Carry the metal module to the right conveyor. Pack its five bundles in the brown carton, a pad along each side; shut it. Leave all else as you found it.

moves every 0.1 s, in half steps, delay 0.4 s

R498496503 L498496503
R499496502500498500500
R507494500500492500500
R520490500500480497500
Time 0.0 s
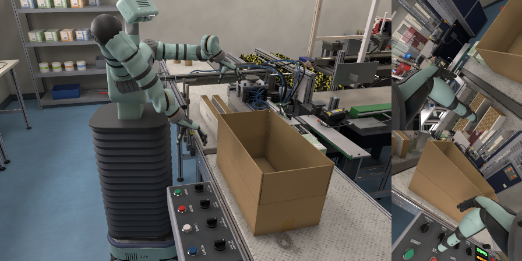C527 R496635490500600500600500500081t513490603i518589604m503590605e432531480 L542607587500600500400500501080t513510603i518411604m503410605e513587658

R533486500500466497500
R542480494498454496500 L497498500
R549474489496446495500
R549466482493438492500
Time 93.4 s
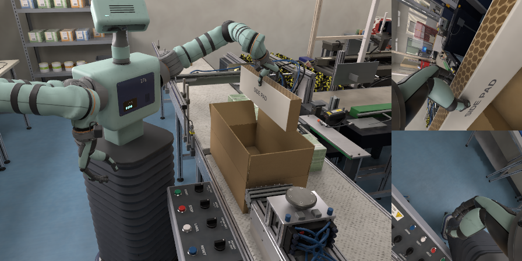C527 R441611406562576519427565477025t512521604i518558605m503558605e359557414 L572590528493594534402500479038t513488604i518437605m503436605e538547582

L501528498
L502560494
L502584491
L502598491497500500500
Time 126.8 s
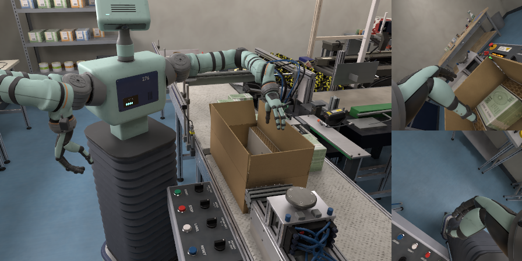C527 R422611416564576508424565491025t512521604i518558605m503558605e343557439 L571612486506597479483522596080t513510603i518411604m504410606e554577591

L512496557510514503500
L507500530506508502500
L501500511
hold
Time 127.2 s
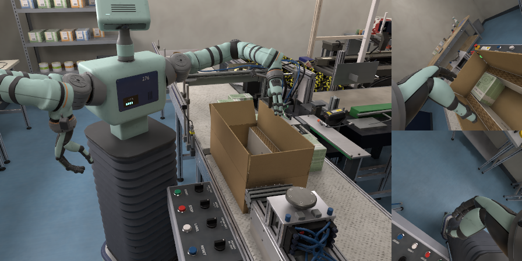C527 R422611417564576508424565491025t512521604i518558605m503558605e343557439 L576608508502599489501511599080t513510603i518411604m504410606e548570602

hold
hold
hold
L500498503
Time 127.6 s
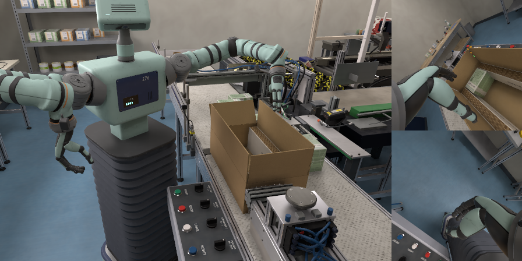C527 R422611416564576508424565491025t512521604i518558605m503558605e343557439 L577608515500600494507506600080t513510603i518411604m504410606e547568605

L500500503
hold
L499498502501500498500
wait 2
B497502503
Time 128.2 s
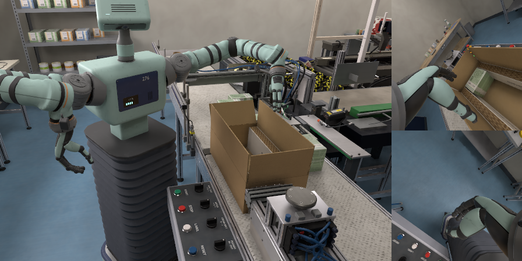C527 R422611417564576508424565491025t512521604i518558605m503558605e343557439 L578608516500600494507506600080t513510603i518411604m504410606e547568605

B487508513
B476514522
B473515524
B480512518
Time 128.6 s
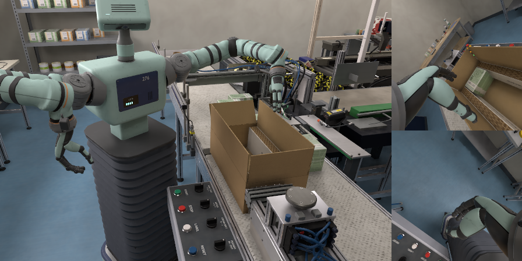C527 R422611417564576508424565491025t512521604i518558605m503558605e343557439 L578609516500600495507505600080t513510603i518411604m504410606e547568604

B490507510
B491508511
B482516520
B472524531
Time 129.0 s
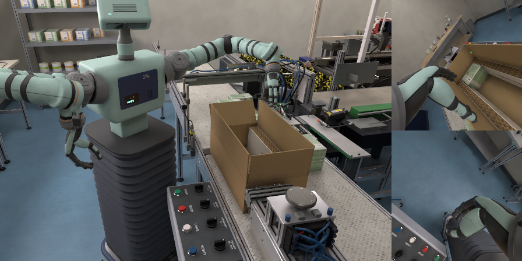C527 R427611426564576511425565487025t512521604i518558605m503558605e346557445 L577608533501600495502505600080t513510603i518411604m504410606e540568621

L495494526497500500500 B463531540
B457536546
B455538548
B456537547
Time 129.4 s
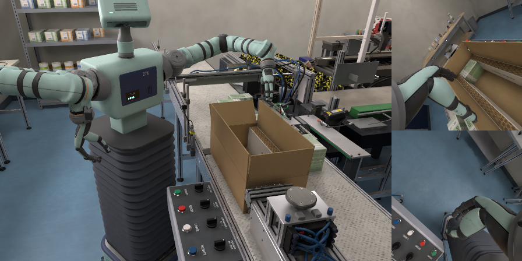C527 R432612431563576515425565484025t512521604i518558605m503558605e351557448 L576609545501600496497504600080t513510603i518411604m504410606e537569633

B461533542
B470525534
B479517523
B490509511
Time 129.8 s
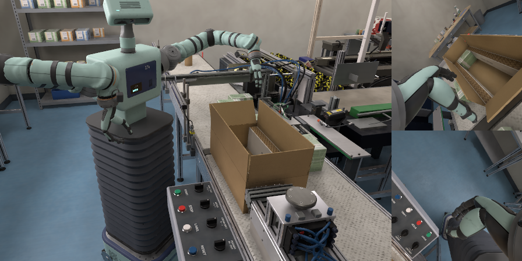C527 R443610461561576522429565473025t512521604i518558605m503558605e361557463 L571608593501600494484506598080t513510603i518411604m504410606e520567671

hold
hold
hold
hold
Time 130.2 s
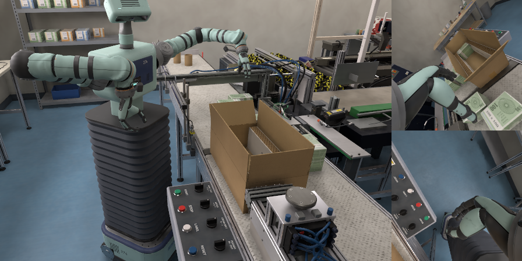C527 R451611479558576529432565466025t512521604i518558605m503558605e369557473 L564608624502600494474506596080t513510603i518411604m504410606e506568697

hold
hold
hold
hold
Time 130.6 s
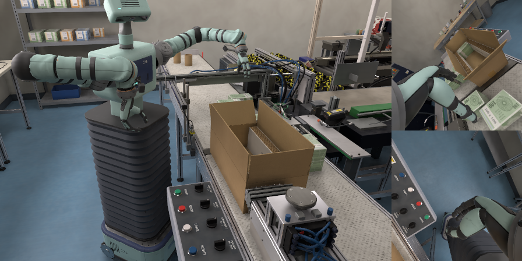C527 R452611479558576529432565466025t512521604i518558605m503558605e369557474 L565609624502600495473505596080t513510603i518411604m504410606e505568698

hold
L498526499t500505497i500494497m500495497
L496554502t499509495i500491495m500491495
L495578504t500509495
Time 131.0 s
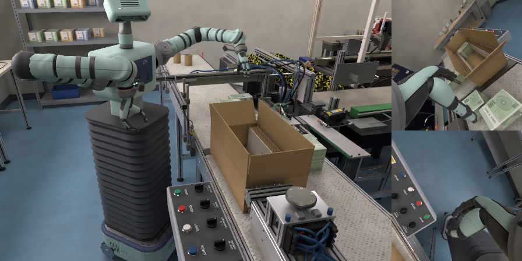C527 R451611480558576529432565466025t512521604i518558605m503558605e369557474 L564608625502600495473506596080t513510603i518411604m504410606e505568698

L495594504500498500500i500495497m500495497
L496600502
L497600500
L497600500
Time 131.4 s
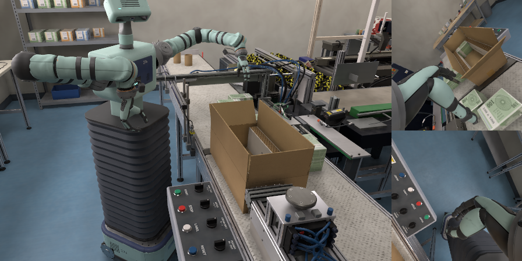C527 R452611479558576529432565466025t512521604i518558605m503558605e369557474 L564615625502600495473505596080t513514601i518407602m504406603e505570699

L494594501
L494576501
L496552502501498498500
L496524502
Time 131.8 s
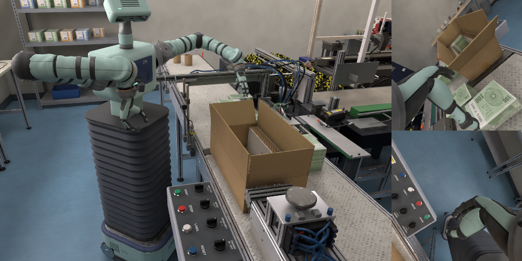C527 R452611479558576529432565466025t512521604i518558605m503558605e369557474 L564637625501600495472505596080t513520598i518402599m504402600e507578698

L497504500
hold
hold
hold
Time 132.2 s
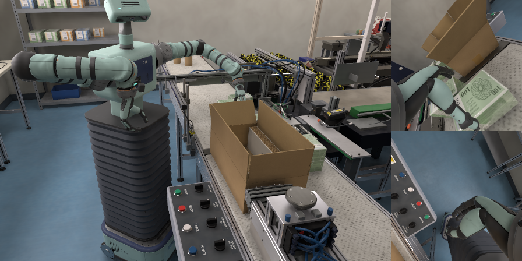C527 R452611479558576529432565466025t512521604i518558605m503558605e369557474 L563655625501600495472505596080t513520598i518402599m504402600e508587697

hold
L499496502
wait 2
L497510500
L497526500e504514495
L499532502499500502500e505516494
L499532502
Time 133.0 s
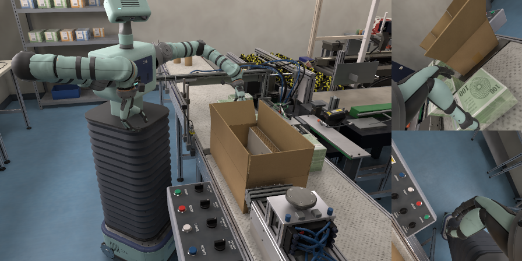C527 R452611479558576529432565466025t512521604i518558605m503558605e369557474 L563655625502600495472505596080t513520598i518402599m504402600e508588697

L499530502
L499526502
L497514500
hold
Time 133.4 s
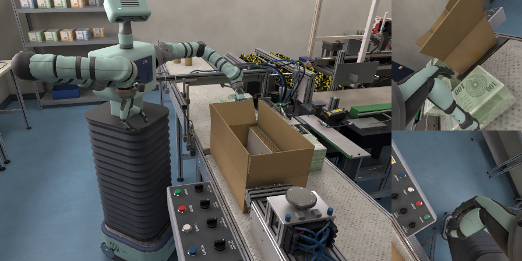C527 R452611479558576529432565466025t512521604i518558605m503558605e369557474 L563660625501600495472505596080t513520598i518402599m504402600e509590696

hold
L499496502
Lt500498502i500502502m500503502
Lt500492505i500508505m500509505
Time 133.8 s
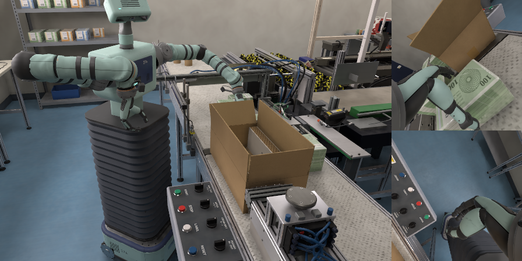C527 R452611479558576529432565466025t512521604i518558605m503558605e369557474 L563666625501600495472505596080t513520598i518402599m504402600e510594695

Lt500489505i500512506m500512504
Lt500489505i500515505m500512503
Lt500487502i500513502m500511501
Lt499500500i500505501m500511501
Li500501501m500504501
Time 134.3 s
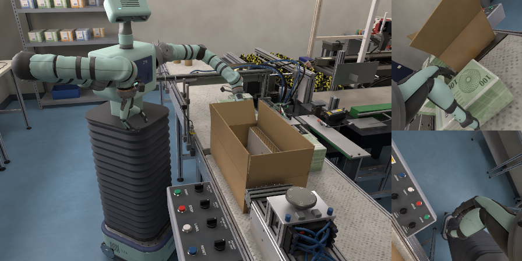C527 R452611479558576529432565466025t512521604i518558605m503558605e369557474 L563666625501600495472505596080t513518600i518404601m504404602e510594695

Lt500488503i499510502m500504500
Lt501469504i499521502m500508500
Lt502456501i499528500m500512499
Lt502458501m500513499
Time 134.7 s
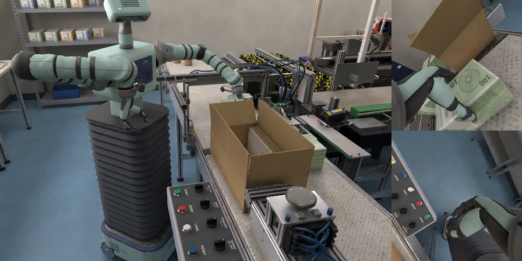C527 R452611479558576529432565466025t512521604i518558605m503558605e369557474 L563666626501600495472505596080t513509603i518416605m504417605e510594695

Lt502457500i500530498m500517498
hold
Lm500518499
hold
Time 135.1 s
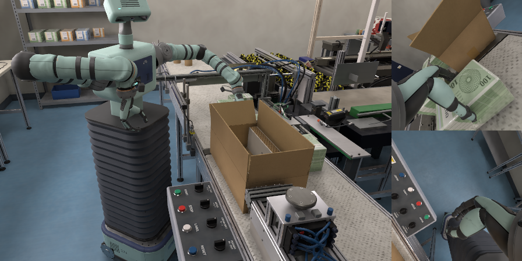C527 R452611479558576529432565466025t512521604i518558605m503558605e369557474 L563666625501600495472505596077t512508604i518418606m503418605e510594695

L498496499
L498482499
L498462499498500499500
L498440499
L496420499
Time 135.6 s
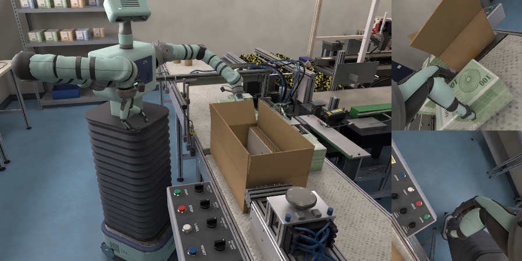C527 R452611479558576529432565466025t512521604i518558605m503558605e369557474 L563666626501600495472505596076t513507604i518418605m503418605e510594695

L496408499
L496404499
L497400498
L498396499
